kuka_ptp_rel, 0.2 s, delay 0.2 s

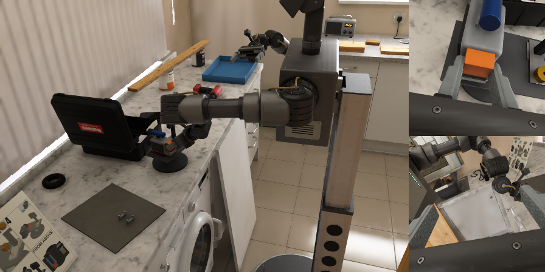R joints -2 58 35 135 -53 46 -89, 335 -275 1357, 14 99 -7, 97 -15 -17, 110. L joints 87 9 -120 103 -41 -58 -25, 594 25 1057, 75 -20 -63, -26 -96 0, 33. Torso joints 925. Base. Camera 7 1314 1927, 28 -82 -51, -95 -29 -5

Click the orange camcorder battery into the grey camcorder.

R: PTP_REL {A1 -0.17, A2 -0.09, A3 0.36, A4 0.20, A5 -0.02, A6 0.06, A7 0.16}
L: PTP_REL {A1 -0.07, A2 0.01, A3 0.03, A4 0.16, A5 -0.13, A6 -0.25, A7 0.11}
L: GRIP(23.6)
